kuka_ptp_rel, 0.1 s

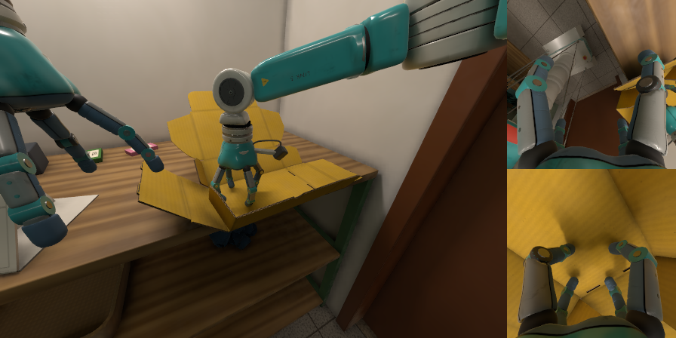R joints 80 29 -86 79 -93 73 139, 486 -81 871, -1 2 -100, -29 96 2, 65, tips 0 -39 123, 41 0 123, 0 39 123, -39 0 123. L joints 79 48 -68 120 96 -84 -73, 345 107 1007, -9 -13 -99, 93 33 -13, 126, tips 0 81 118, 72 0 122, 0 -73 122, -73 0 122. Torso joints 481. Base. Head -16 28. Camera 164 -25 1103, 85 -24 -47, -27 -96 0

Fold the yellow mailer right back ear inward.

R: PTP_REL {A1 -0.47, A2 -0.62, A3 -0.36, A4 -0.64, A5 -0.57, A6 -0.53, A7 0.38}
R: GRIP(65.5)
L: PTP_REL {A1 -0.03, A2 0.11, A3 0.10, A4 -0.20, A5 0.08, A6 -0.09, A7 -0.30}
L: GRIP(124.4)
L: SET_thumb({thumb_x 0.0, thumb_y -2.8, thumb_z 0.2})
L: SET_index({index_x -1.0, index_y 0.0, index_z -0.3})
